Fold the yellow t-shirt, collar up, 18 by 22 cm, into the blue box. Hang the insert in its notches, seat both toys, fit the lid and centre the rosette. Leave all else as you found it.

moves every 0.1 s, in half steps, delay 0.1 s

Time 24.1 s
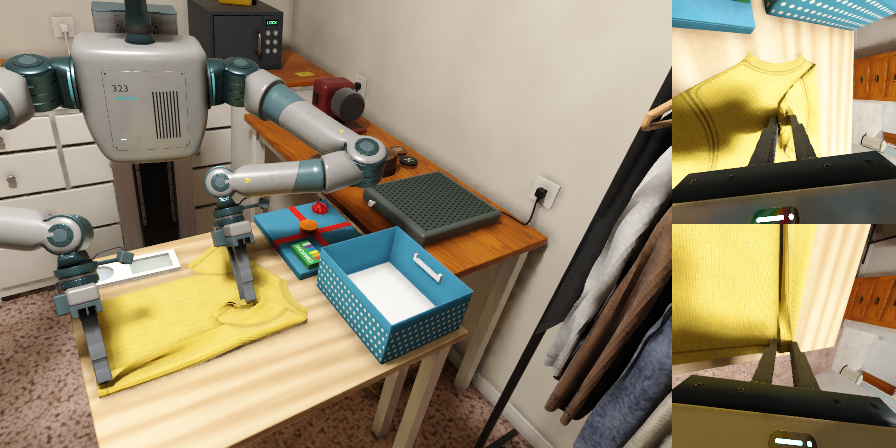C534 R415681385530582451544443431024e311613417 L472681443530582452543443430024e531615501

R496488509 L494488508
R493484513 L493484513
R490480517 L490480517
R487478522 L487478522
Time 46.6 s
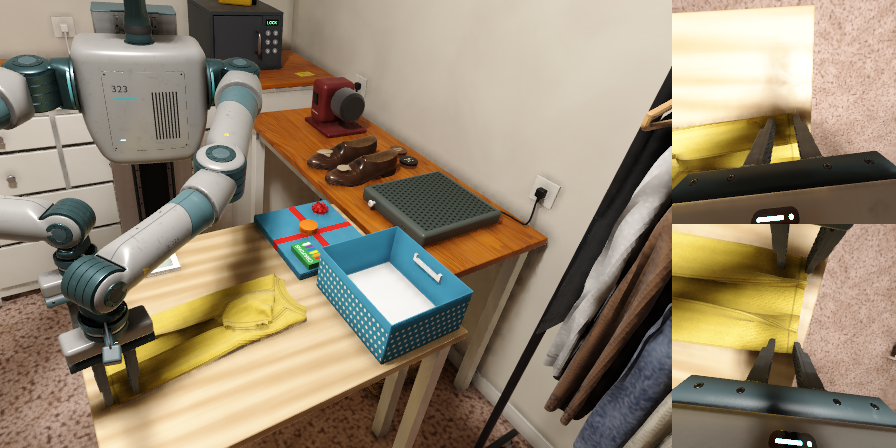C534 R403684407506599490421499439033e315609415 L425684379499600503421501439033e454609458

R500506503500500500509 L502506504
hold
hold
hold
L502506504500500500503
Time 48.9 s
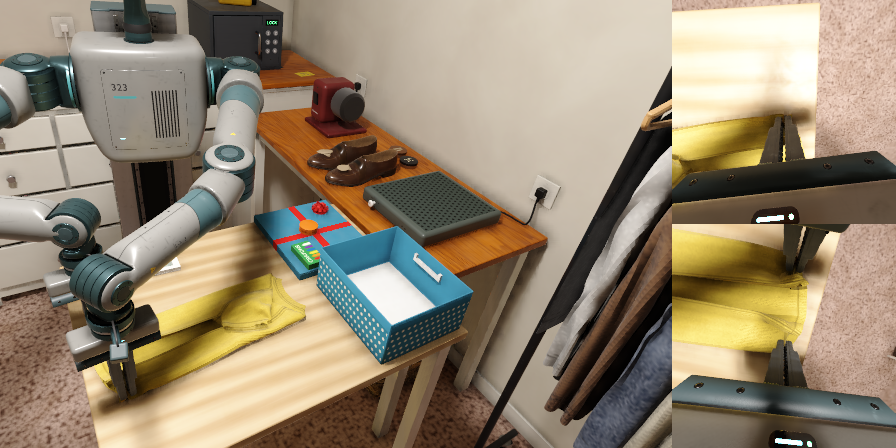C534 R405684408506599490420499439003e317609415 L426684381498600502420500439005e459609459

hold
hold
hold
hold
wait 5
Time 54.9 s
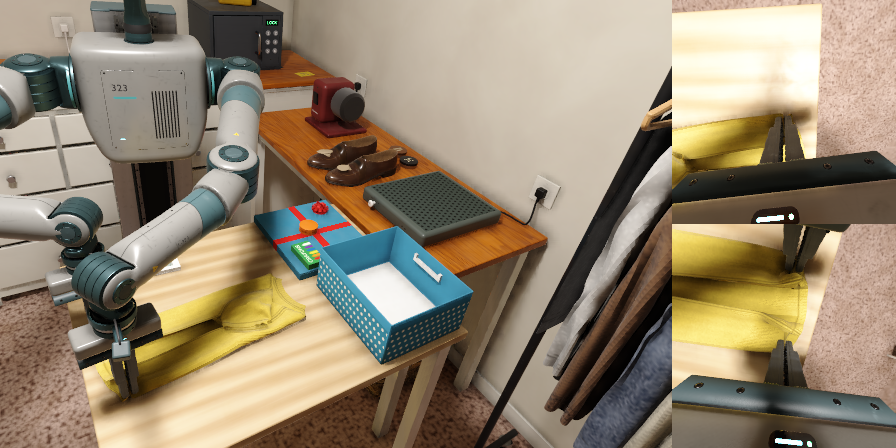C534 R406683408506599490420499439003e317609415 L427683381498600502420500440005e461608459

R505468506 L504468508
R507466507499502502500 L506466509
R509464509 L510462510499500502500
R512460511 L512460511
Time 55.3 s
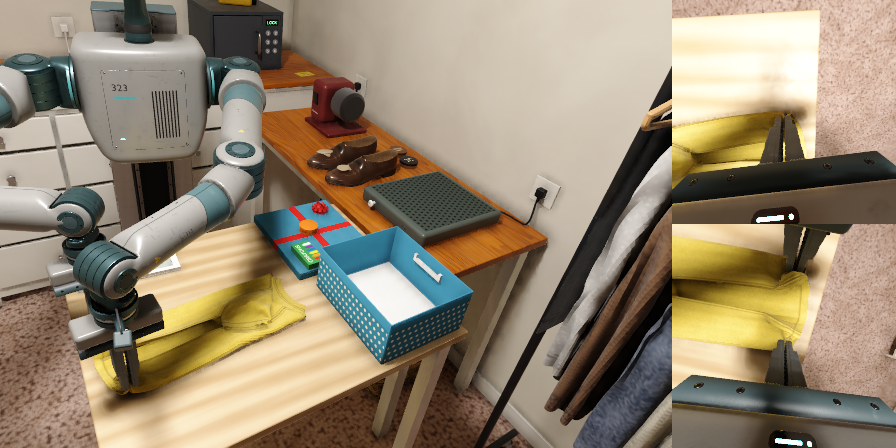C534 R406678409505599490420498440002e318606414 L428678382498600501420499440005e464606459

R515458513499500504500 L515458513499502504500
R518456516e526470494 L517456514
R522456518499500504500 L522456518
R525454520 L525454520499500502500
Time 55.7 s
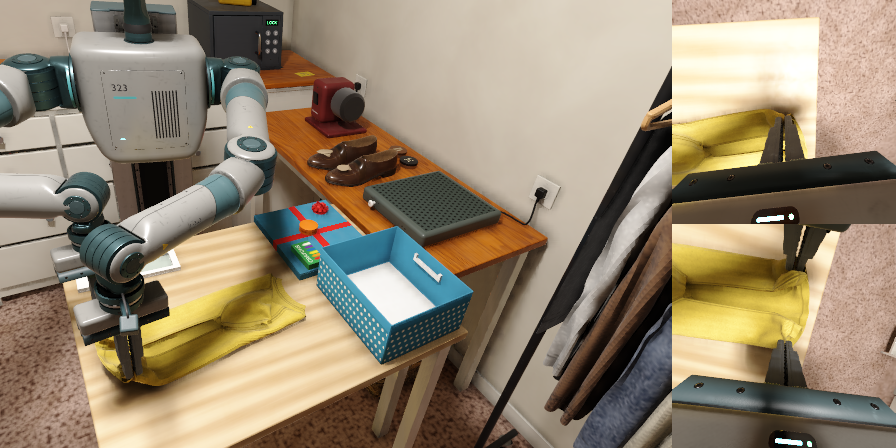C534 R408672411504599489420497440002e322602414 L430672383497600501420498440005e470603460

R530456524498502503500 L530456524498500503500
R533456526 L533456526
R535460527 L536458528499500504500e551480514
R538462529500500503500 L536460528
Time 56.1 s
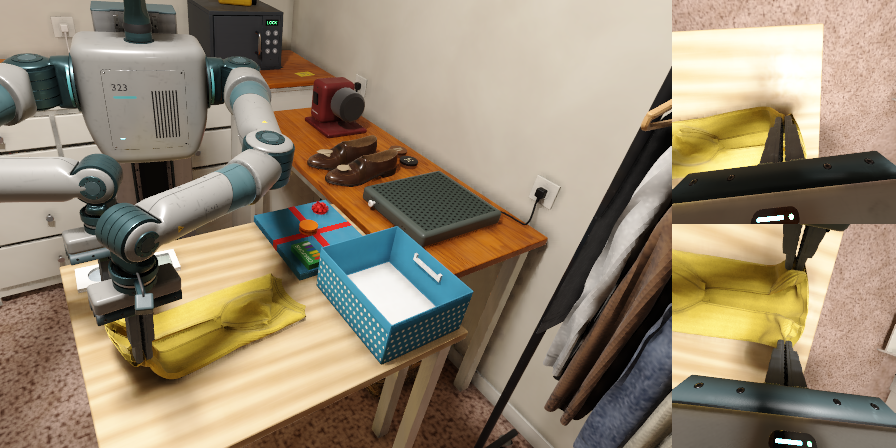C534 R413664414502599488420494441002e328597413 L434664387495600500420496440005e478599462

R540464531500500503500 L540462531500502503500
R543464533499502504500 L540464533500502503500
R544466534 L544466534499502504500
R546468535498502503500 L546468535
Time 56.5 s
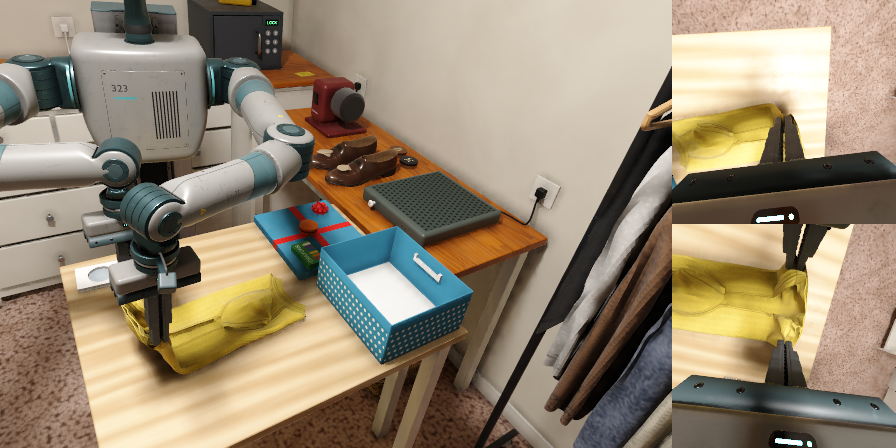C534 R420658419500599488420493441002e336593413 L441658391493600500420494441005e488596466

R548472536 L546472535
R547476538499500502500 L546476535499500502500
R548478539499500502500 L548478536499500502500
R551480539 L551480539498500503500e557496533
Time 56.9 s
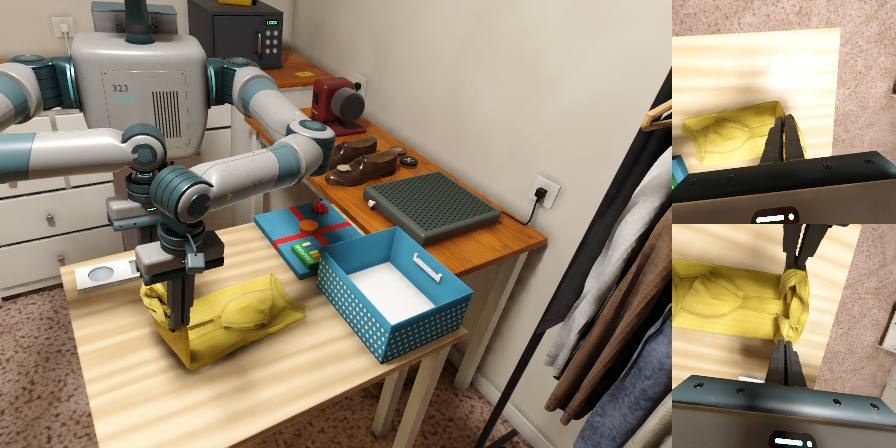C534 R427654424499599488419492442002e346590413 L448653396492600499419493441005e498595470

R553482540498502503500 L551482539499502504500e554492534
R553484540 L553484540
R551488542 L551488539500502503500
R551494542499500502500 L551494539500500503500
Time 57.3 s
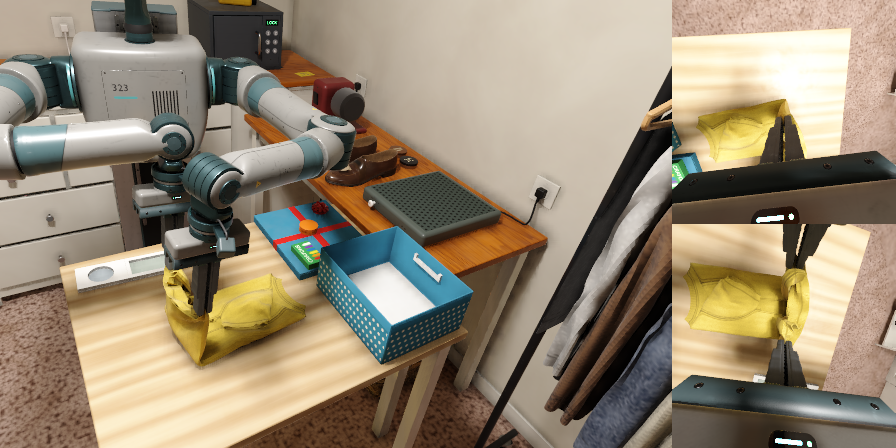C534 R436650432497599487419490442002e358587415 L458650403490599498419490442005e508593477

R551500542499500502500 L551500539
R553502540 L551504539499500502500
R551506539499502502500 L551506539499502502500
R551508539499502502500 L549508538498502503500
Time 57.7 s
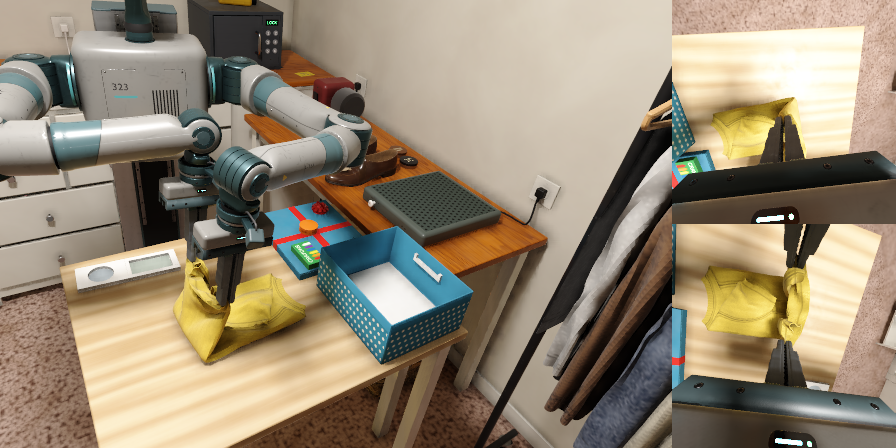C534 R446650438495599486419488443002e369586419 L467650410488599497419489442005e517594484

R548510539498502503500 L548508536
R547512538 L548512536500500503500
R547514538 L546514535500500503500
R545518537499500502500 L543518536
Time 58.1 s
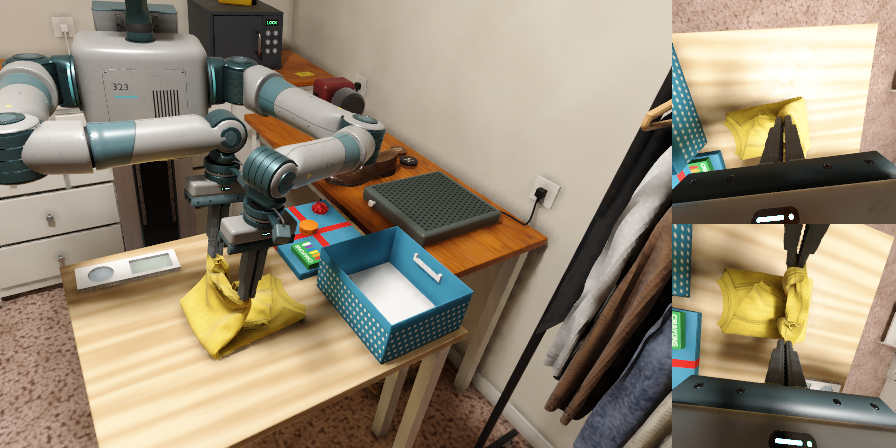C534 R454652445493599485419486444002e380587423 L475651416487599496419487443005e525597492

R543522536 L540520533499502502500
R540524533499500502500 L541524532499502502500e531516539
R538526529499502502500 L540526531e530516541
R536528528499502502500 L536528528500500503500e527518539
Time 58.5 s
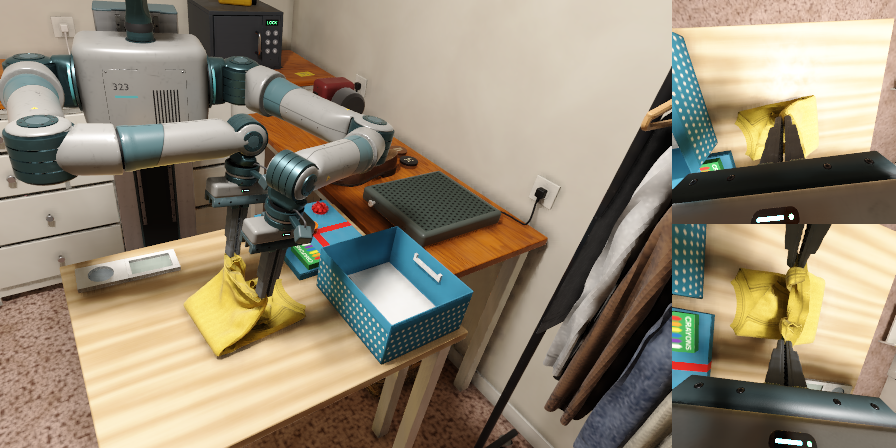C534 R462655451492599485419485444002e390589428 L483655422485599496419486443005e531600499

R535528527499502502500 L533528526498500503500e523520533
R533532526499500502500 L531532525e523520536
R530534526499500502500 L527534524498502503500
R527536524499500502500 L528534523
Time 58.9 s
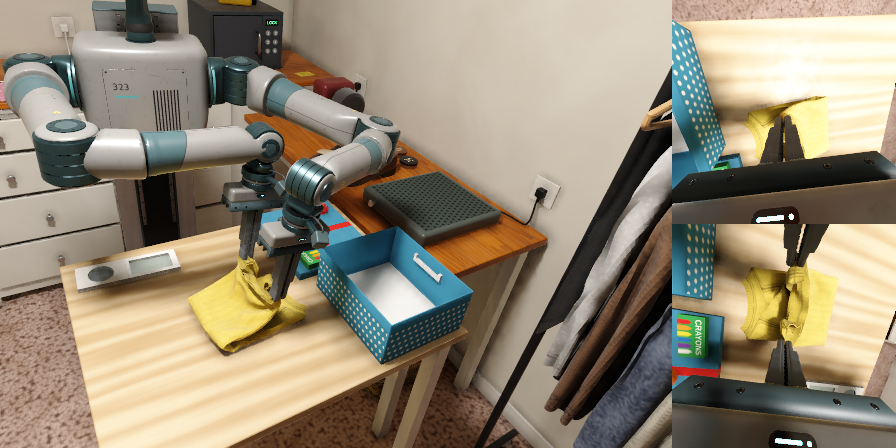C534 R468660455491598485418483445002e397592433 L489660426484599495419484444005e536602506

R522536521499502502500 L523534519
R518536516 L518536516499500502500
R513534512499502502500 L512536514
R510532510499500502500 L510532510499500502500
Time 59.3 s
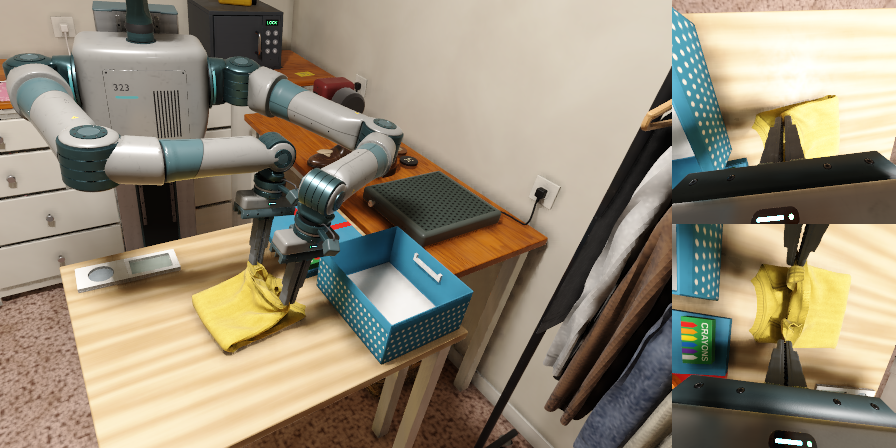C534 R473667459489598484418482445002e403596437 L494667429482598495419482444005e539606511

R509530509 L509530509499500502500
R507528507499500502500 L507528507499500502500
R505526506 L505526506499500502500
R504524505 L502522504499502502500
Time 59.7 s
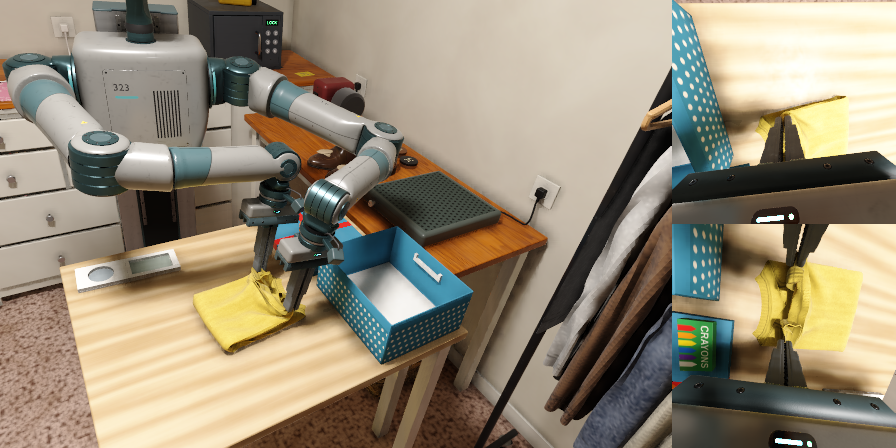C534 R475672460488598484418481446002e405599439 L496672431481598494419481444005e540609514

R502520504499500502500 L502520504
R500518503 L500518503
R499514502 L500514503499500502500
R499512502 L498512503
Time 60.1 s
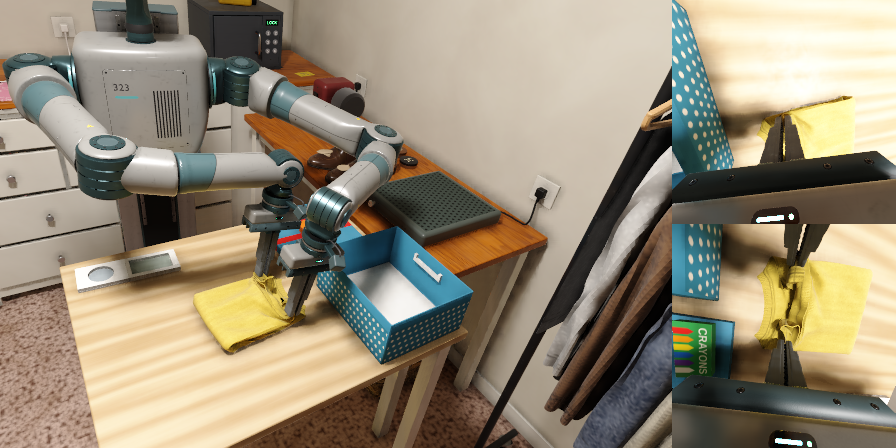C534 R476677461486598483419479446002e407602441 L497677431480598494419480445005e540611515

hold
hold
hold
R496498502
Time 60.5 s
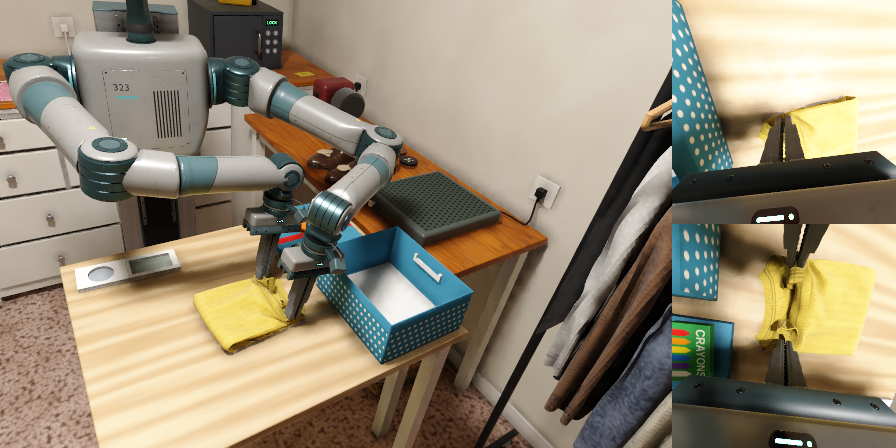C534 R476679461486598483419479446002e407603441 L497679432479598493419479445005e540612516

hold
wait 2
L497498498
R496498499 L495498497
hold
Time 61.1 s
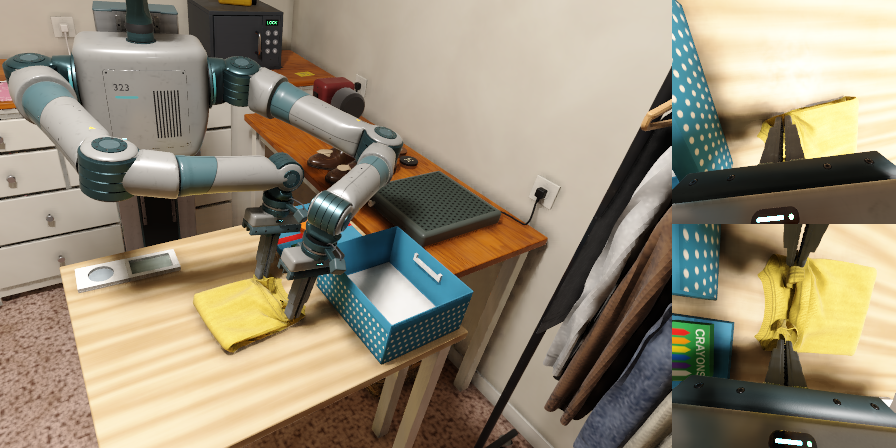C534 R476679461486598483419479446002e407603441 L497679431479598493419479445005e540612516

hold
hold
hold
R499498502500502500510 L499498502500500500507
hold
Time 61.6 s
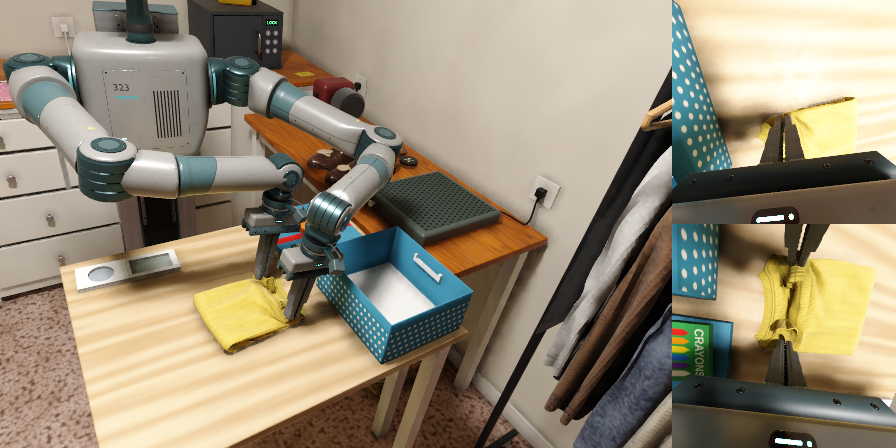C534 R476679461486598483419479446002e407603441 L496679431479598493419479445005e540612515

hold
hold
R496498502500500500512 L497498500500500500512
hold
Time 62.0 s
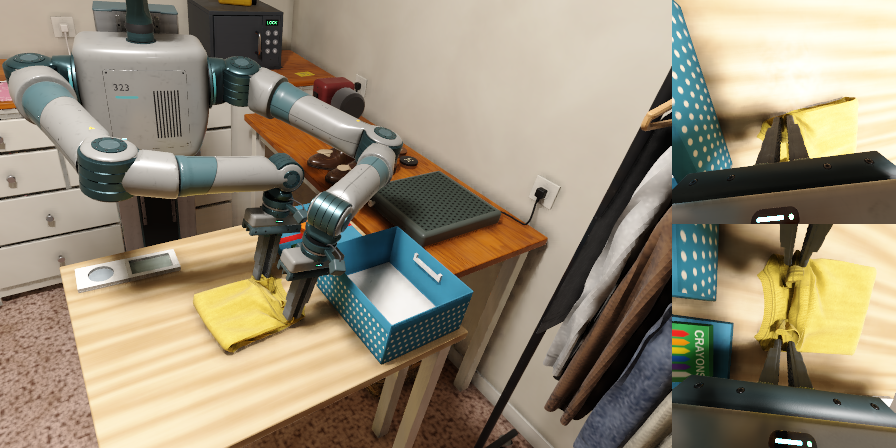C534 R476679461486598484418479446012e407603441 L497679431479598493419479445012e540612515

hold
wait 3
R500498500 L498498503500500497500
R502498501501498496500 L501498506501500496500
R505500503502498494500 L503498507503500492500
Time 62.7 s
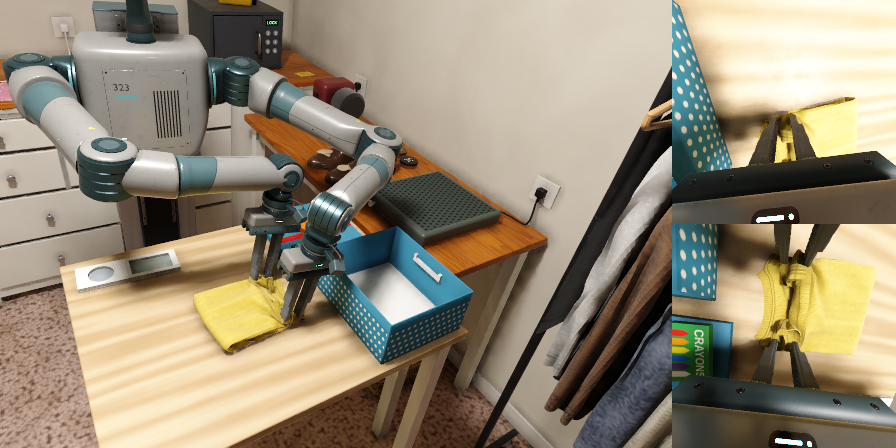C534 R476679461486598484418479446024e407603441 L496679431479598493419479445024e540613515

R507500505503500492500 L507498507506500492500
R510500507506500492500 L506498509507500490500
R513498507508500489500 L511500513507500490500
R516500509508500486500 L512500514507500487500
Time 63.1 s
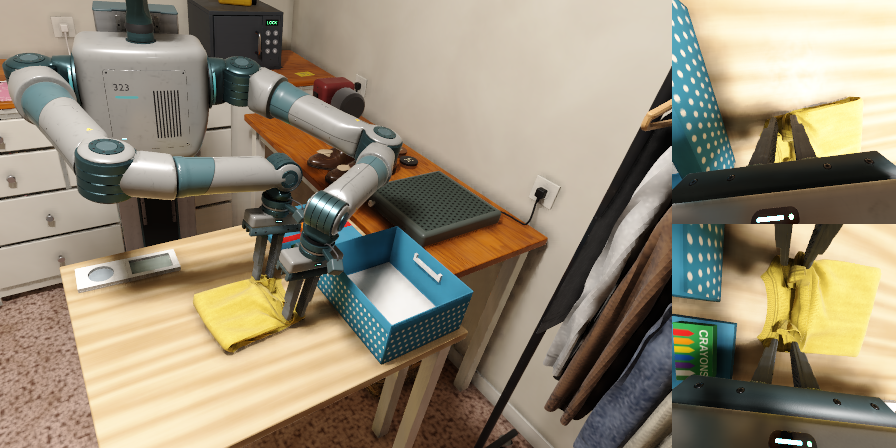C534 R477679462489598485418482446024e406603440 L497679432483598495418483445024e540612514

R517500510508500486500 L515500513508500486500
R522500513508498486500 L518498516508500486500
R526498516508498486500 L522498518509500484500e497484490
R526500516509500484500 L525500520509500484500
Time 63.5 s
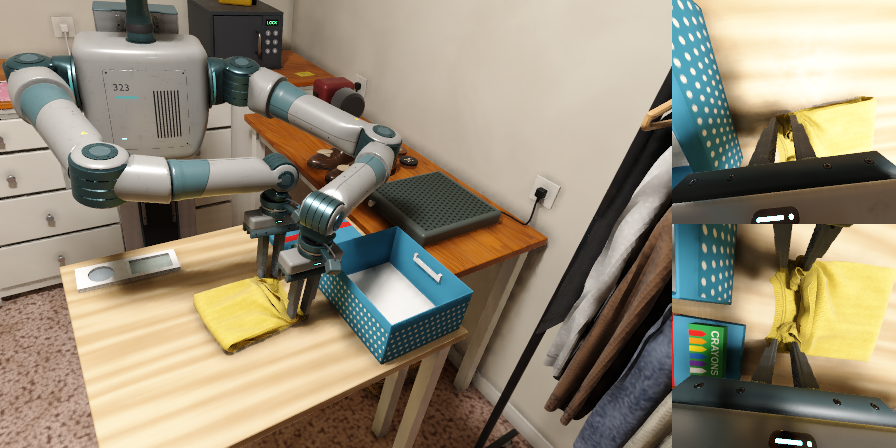C534 R481679463497599490417492445024e404605438 L500679434491600500417493444024e539610513

R523500516509500484500 L524498517509502484500
R515498510508500489500 L516496512508502489500
R509494509 L509494509
R502484504 L501486506
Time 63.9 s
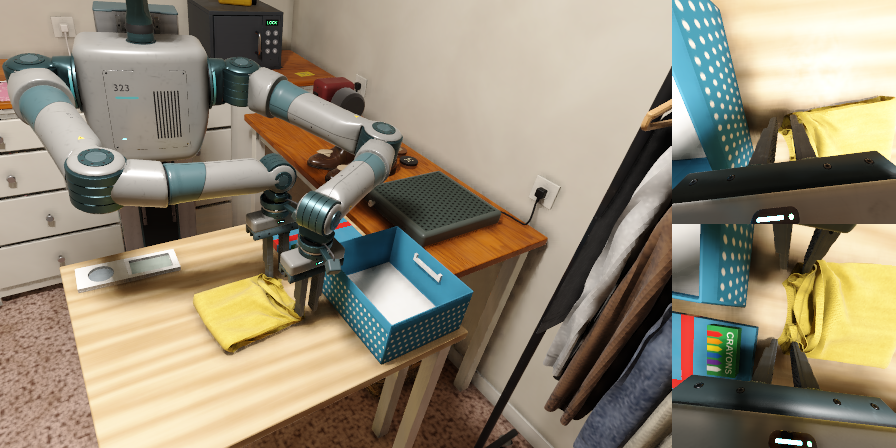C534 R485680466506600495417502444024e402607437 L505679437499600505417502445024e539608511

R498474503 L499474504500500500500
R493460500497500500500 L497460500498500503500
R490454497498500503500 L496454499
R487452498497500505500 L494452498498500503500
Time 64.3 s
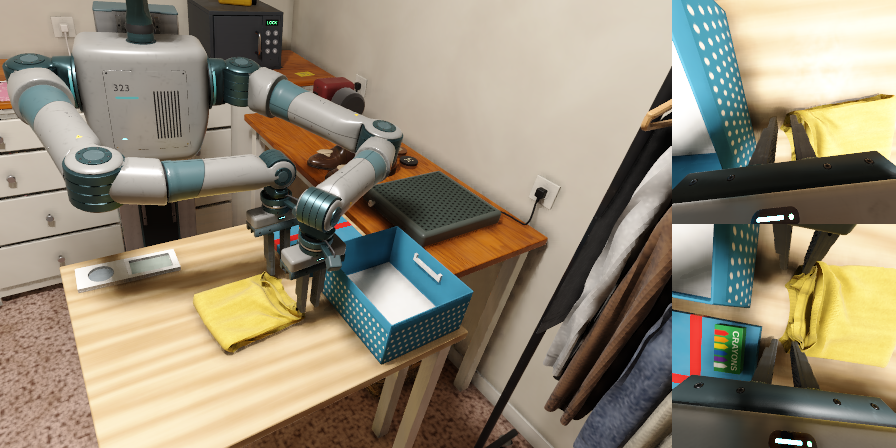C534 R486676466507600496417503444024e402606437 L505676438500600506417503445024e539606512

R488456496 L493454500498500503500
R488462496 L496462499
R490470497499500502500 L496470499
R491480499 L496480499
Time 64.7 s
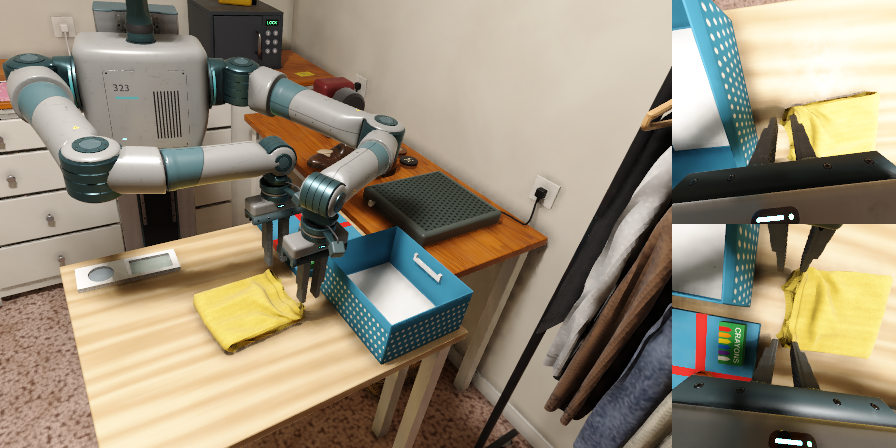C534 R484669465504600494417500444024e402601436 L505669437498600504417501445024e540603512

hold
hold
hold
R488496496 L489496495
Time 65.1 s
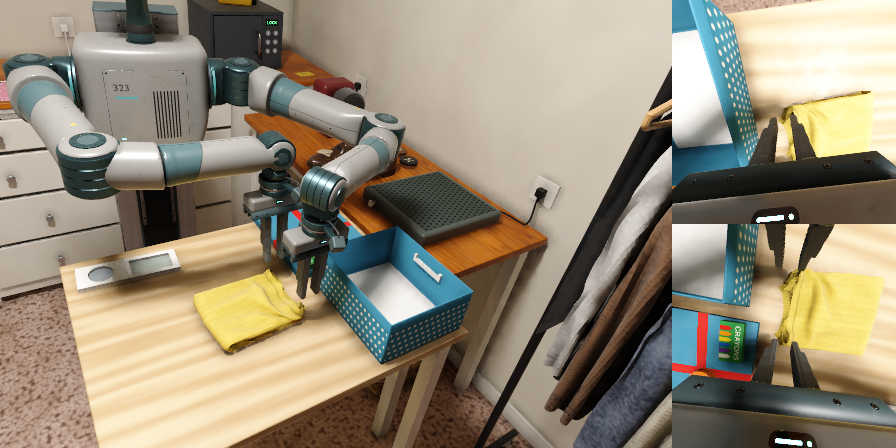C534 R483667465504600494417500444024e402599436 L504667437497600504417500445024e540602512

R478494489501500498500 L479492488501498498500
R465490480502500497500 L463490479501498496500
R454488472503500495500 L454488472502498494503
R443488467505500493500 L442488464502498494500
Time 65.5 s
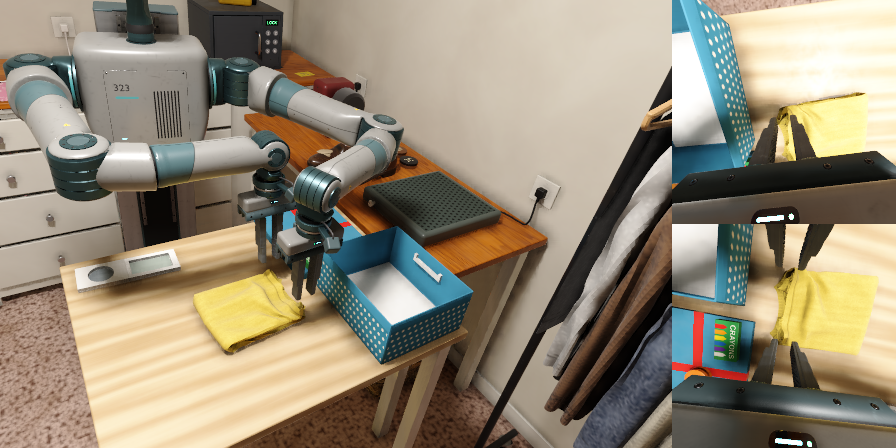C534 R480666463505600494417501444024e399599434 L501666435499600505417502444024e538602509

R435490461505500493503 L435488456503498492500e453488435
R431492458505500493500 L432490454503498492500
R431494458505500493500 L432492454501498491500
R435494461505500493500 L436496459501496491500
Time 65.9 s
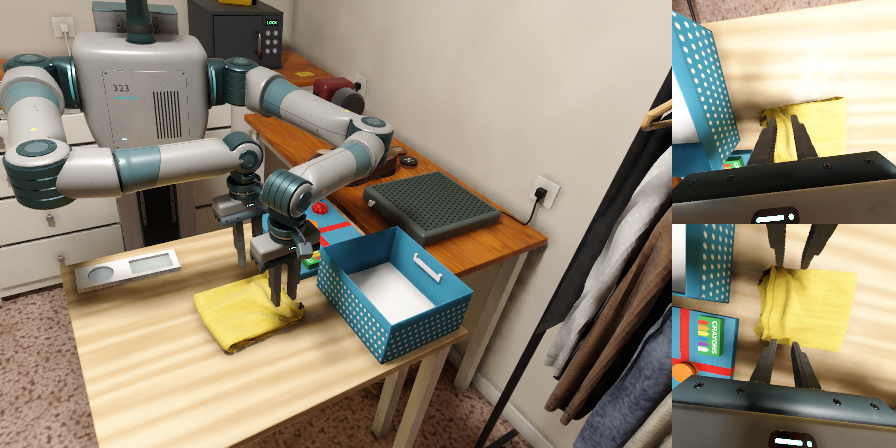C534 R469664456509600497417506444027e387599426 L491664427503600507418506443027e531600498

R438498463505500493500 L439496461501496491500
R442500464505500493500 L442500464503496492500
R444506465505500493500 L445506463503498492500
R447514467505500493500 L447516464503498492500
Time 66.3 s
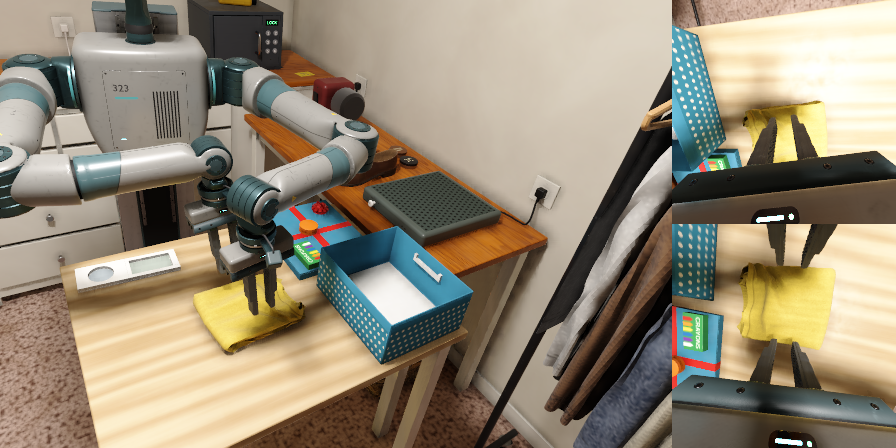C534 R459664449513599500418511444027e373601420 L480664420507599509420511441027e521600488

R448524470503500495500 L448524466503498492500
R450534470503500495500 L449532468503498492500
R454540472503500495500 L452538471502498494500
R459540475503500495500 L460540474502498494500e443518462
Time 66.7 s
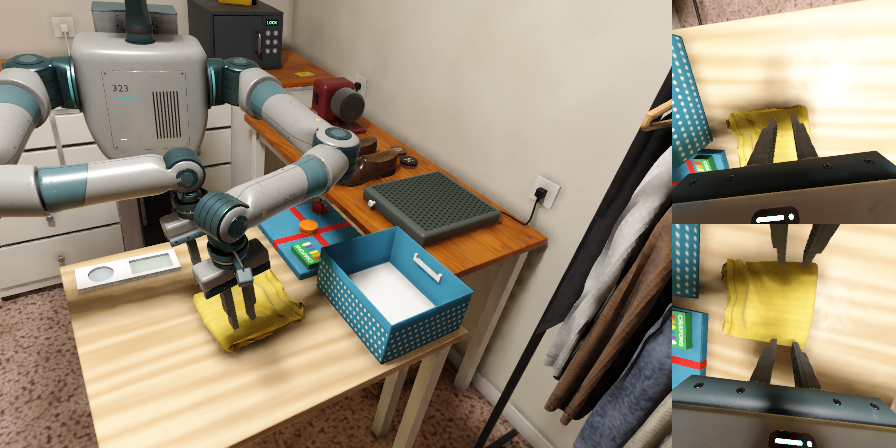C534 R450669443517599502418515445027e360605416 L472669414511599511421516441027e511601479

R467538481503500495500 L468536480501498496500e453512469
R476530485 L476528485501498496500e462514478
R483524490 L481522489e472516485
R489512495500500497500 L489514495e479510488
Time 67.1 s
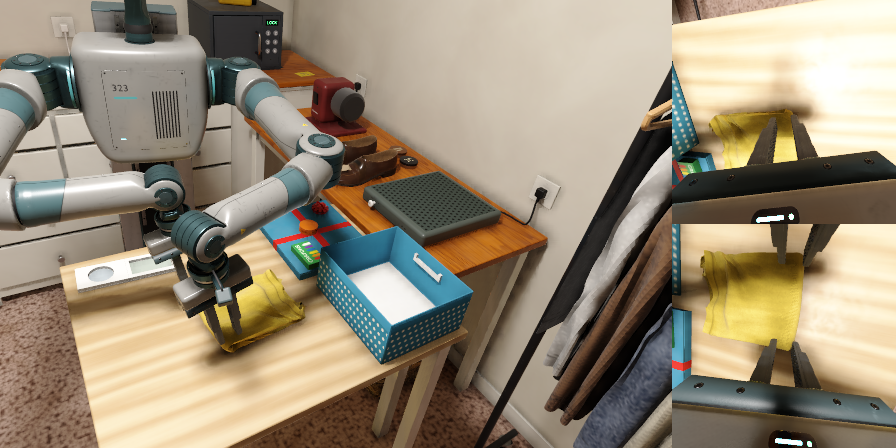C534 R445675440519598504418518445027e351610415 L467674410514598513422519440027e503604474

hold
hold
L500498503500500500500
L500498503
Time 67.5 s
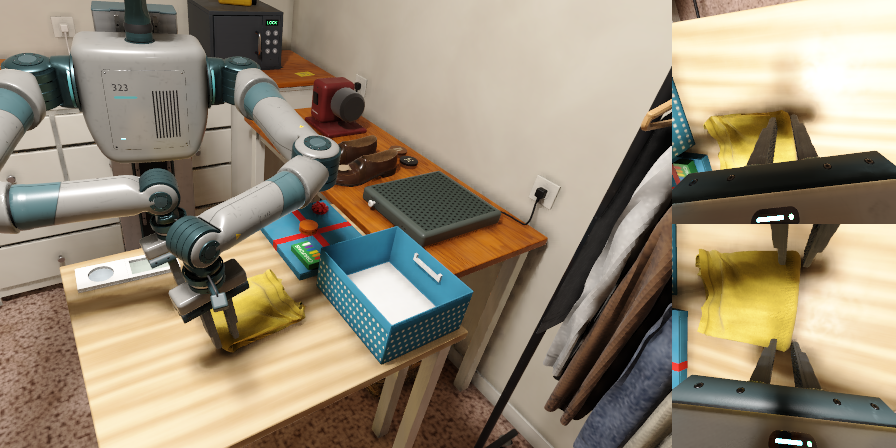C534 R444677439520598504419519445027e349612415 L465677409514598513422519440027e501604473

hold
hold
R502498501
L500498503
hold
R500498503
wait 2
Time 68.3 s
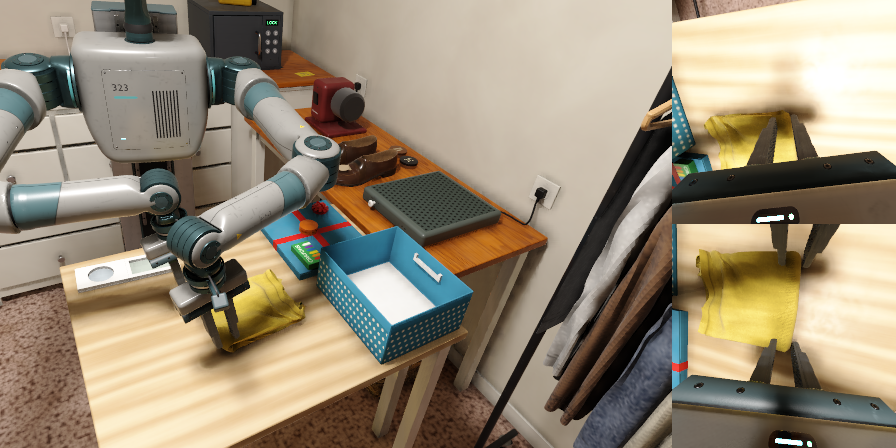C534 R444677439520598504419519445027e349612415 L466677409514598513422519440027e501604473

R500500503499500502503 L500500503500500500503
R502504501500500503505 L501504506499500502506
R503508502499500504500 L500508507496500502500
R503514502499500504500 L500512507495500504500
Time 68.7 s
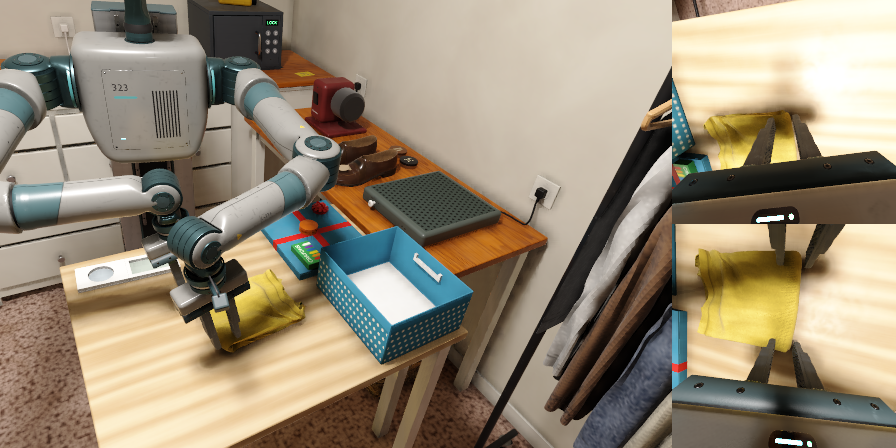C534 R445677439519598504418518445032e350612415 L466677410514598513422519440033e502605473

R503518502499500504500 L498518506
R500522503499500504500 L499520504498500503500
R499522502 L499522504
R499522502 L500522503
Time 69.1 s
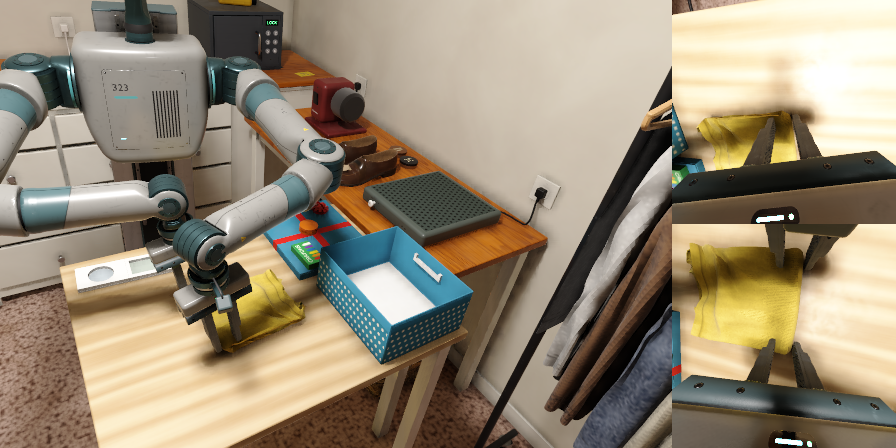C534 R445681439517599504418516445032e352613415 L466680410512599511422516440033e504607474

R500518500 L499520502
R499514502 L499516502
R499508502
hold
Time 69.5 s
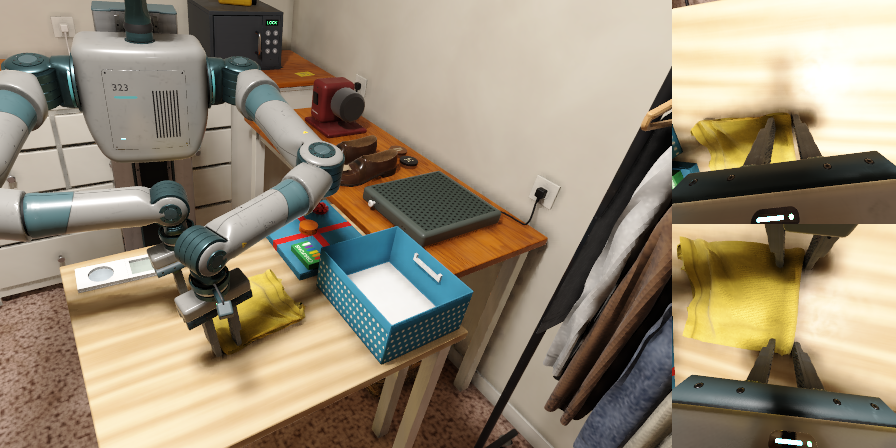C534 R445684439516599503418516445032e352615416 L466684410512599511422516440033e504609475

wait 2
R502502504501500498500 L502502504501500498500
R504502505502500497497 L504500505502500497496
R504502505503500495500 L505500506503500495500
R504502505503500495495 L505500506502500494495
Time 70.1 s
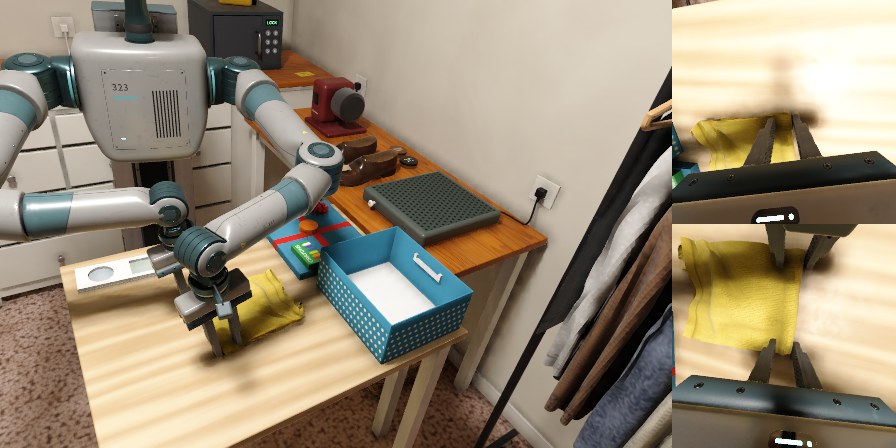C534 R445684439517598504418516445030e352615416 L466684410513599511422517440033e503609474

R504500505505500493500 L504500505502500494500
R504500505503500495496 L504500505502500494495
R504500505503500495500e491502499 L504500505505500493500
R505502506503498495495 L505502506505500493495
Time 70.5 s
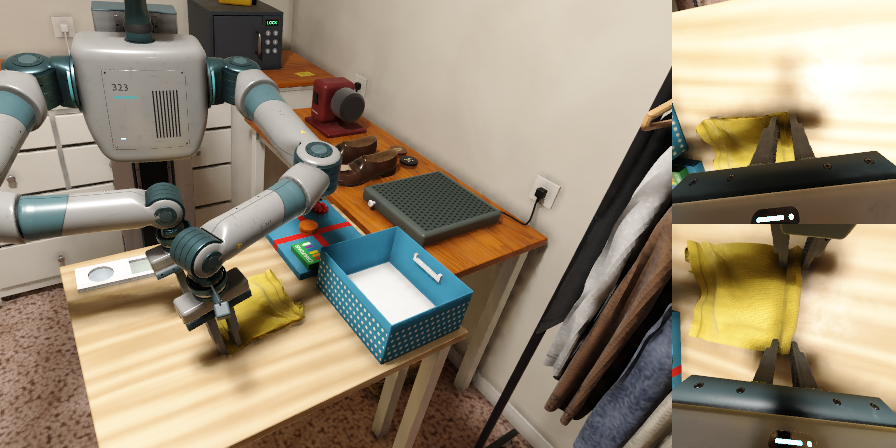C534 R446683440521598506419521445022e350617416 L467683411516598513423521440021e502608474

R507500505505498493500 L505502506505500493500
R505502506505498493495 L505500506503500495496
R505500506505500493500 L505500506503500495500
R504502505 L504500505503500495500
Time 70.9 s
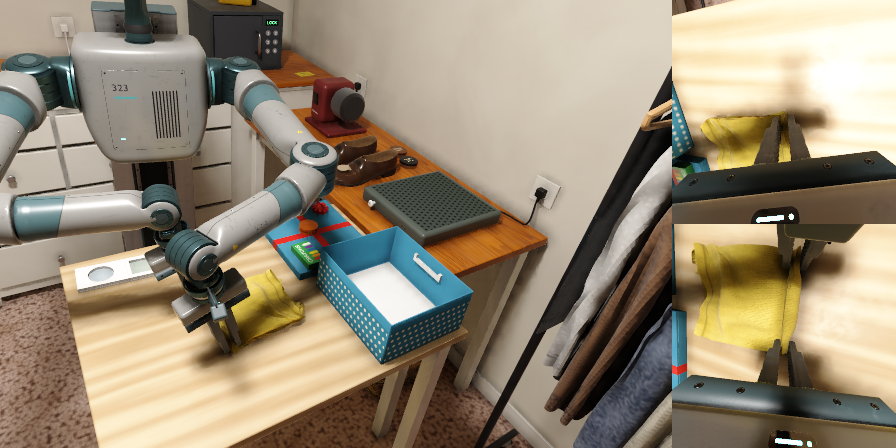C534 R447683440524597509420525445014e348617416 L468683412520597515423525441014e500608473

hold
R500502503501500498500
hold
R500502503500500500496 L500502503500500500495
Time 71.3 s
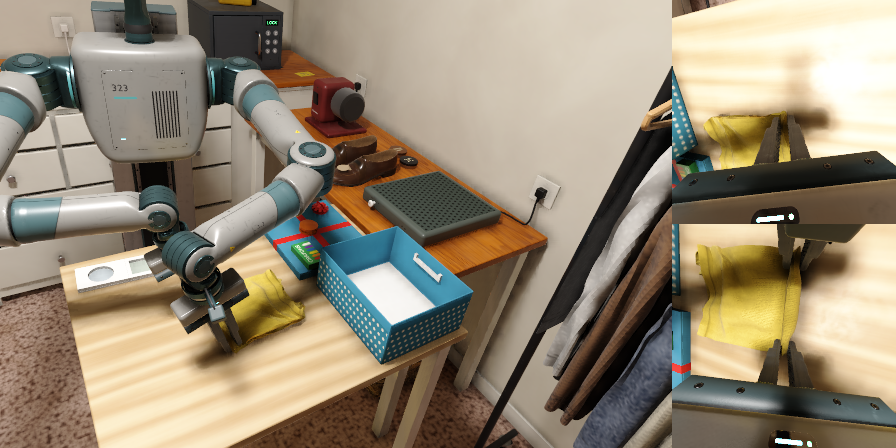C534 R448683441526596510421527446014e348618416 L468683412522596517424527441014e499608472

hold
R500502503500500500497
L500502503
R499502502500500500496 L500502503500500500496
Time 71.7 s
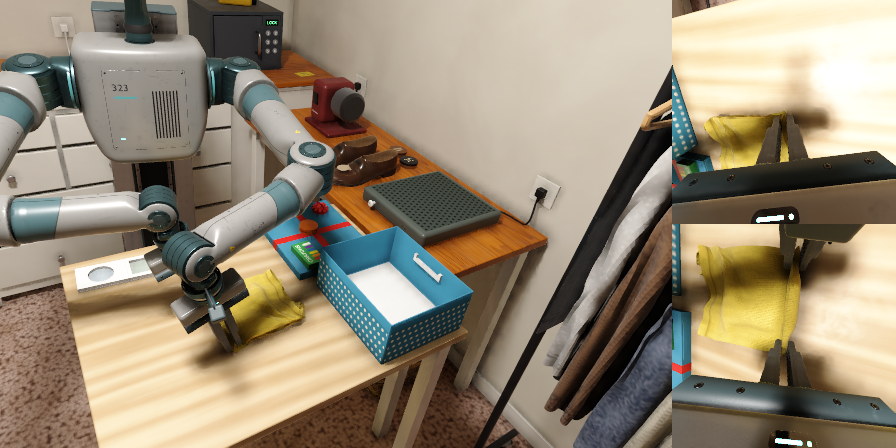C534 R448683441526596510421527446011e347618416 L468683412522596517424528441011e499608472

hold
L500502503500500500495
hold
hold
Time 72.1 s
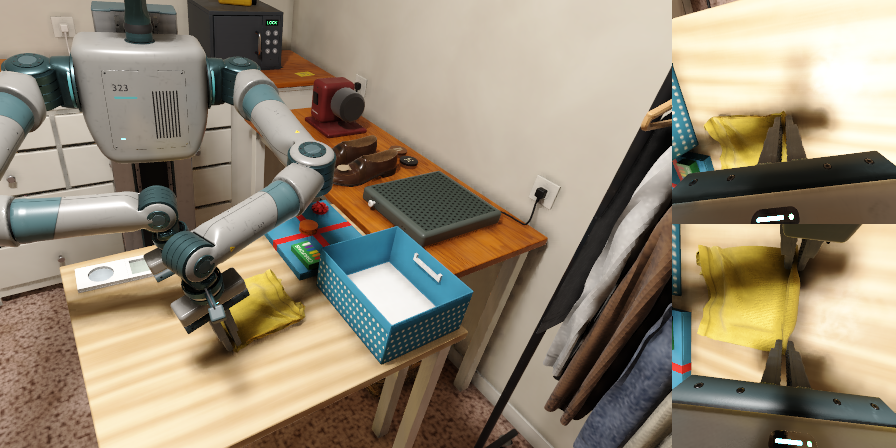C534 R448683441526596510421528446009e347618416 L468683412522596517424528441008e499608472

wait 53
R500498503 L500498503
R500496503 L500496503499500502500
R502490504499500502500 L500490503
R502486504 L502486504
R502482504 L502482504499500502500
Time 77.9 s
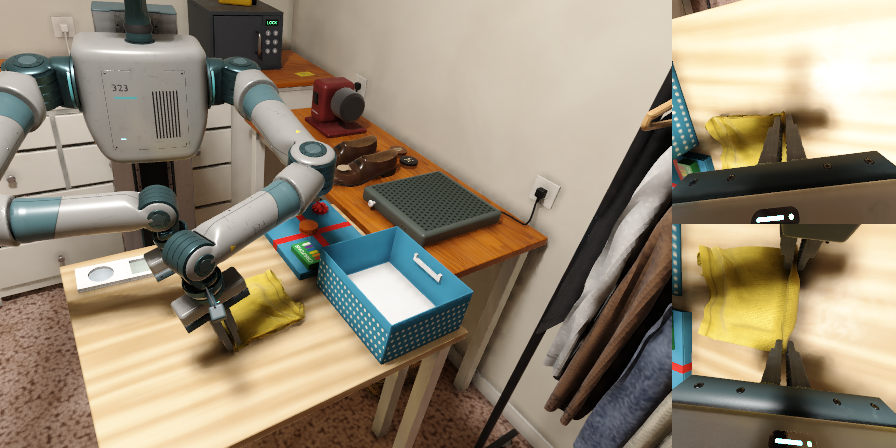C534 R448683441526596510421527446008e347618416 L468683412522596517424527441007e500608472

R502478504499500502500 L502478504499500504500
R504474505498500503500 L502474504
R505470506 L504472505499500504500
R505468506496500502500 L505468506499500504500
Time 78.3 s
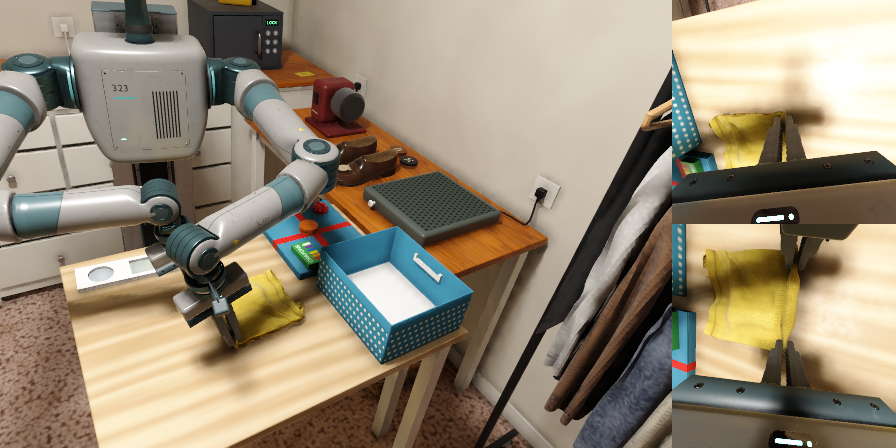C534 R448680441525596509420526446008e349615415 L469680412520597516424526441007e501606473

R505466506496500502500 L507466507499500504500
R507464507498502503500 L507462507499500504500
R509462509498502503500 L509462509499500504500
R509462509498502503500 L510460510499500504500
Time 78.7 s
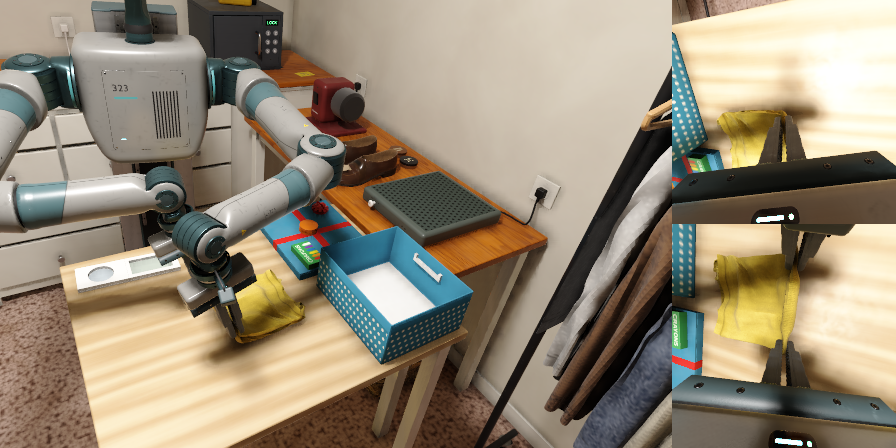C534 R449674442524597507420524445008e352611415 L470674413518597516423524441007e504604474

R511460508497500505500 L510460510500500507500e516480509
R513460509497500505500 L510460510498500506500e517476510
R513458509497500505500 L511458508498500506500
R513458512497500505500 L513458512497500505500
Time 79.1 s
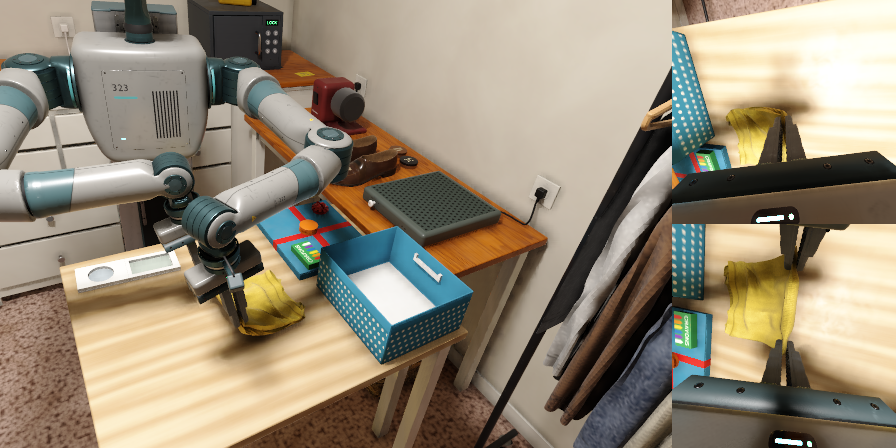C534 R451668443521598505419521445008e356606415 L472667415514598515422520441007e508600476

R513456512495500507500 L513456512497500505500
R515456513495500507500 L517456514497500505500
R517456514495500507500 L517456514495500507500
R518458513497500505500 L520456514495500507500
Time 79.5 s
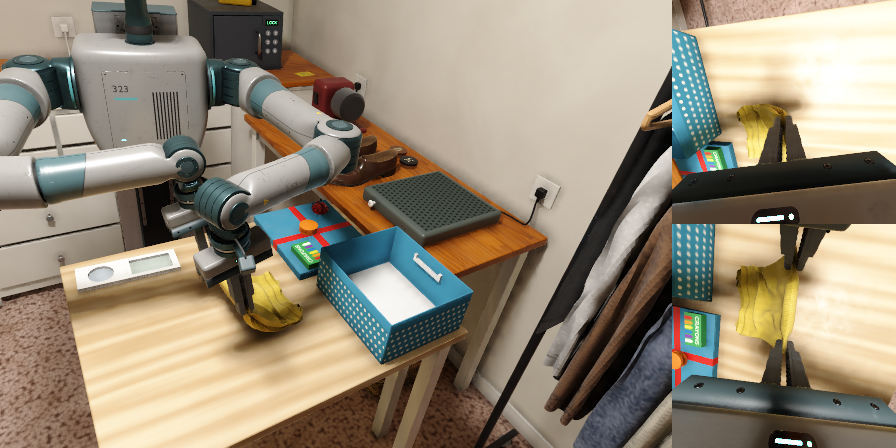C534 R454660445518598503418517445008e362601416 L474661416511599513422517440007e512596480

R518458516497500505500 L520458514495498507500
R518460516497500505500 L518460516498498506500
R518458516495500507500 L518460516498500506500
R518462516495500507500 L518460516497500505500
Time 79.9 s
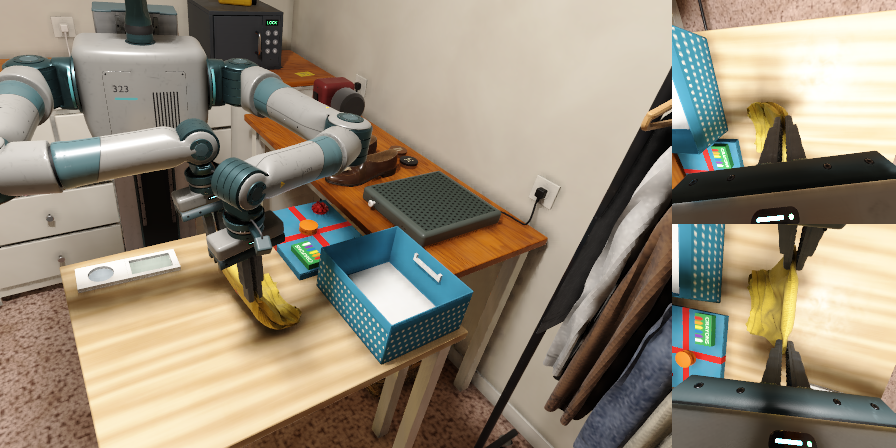C534 R457653447515599501418513445008e368595418 L478654419508599510421512439007e517594484

R521462515495500507500 L521462515497500505500
R522464518497500505500 L521464515497500505500e523472523
R522464518497500505500 L523464516495500507500e526462529
R522464518495502504500 L523464516495500507500e527462531
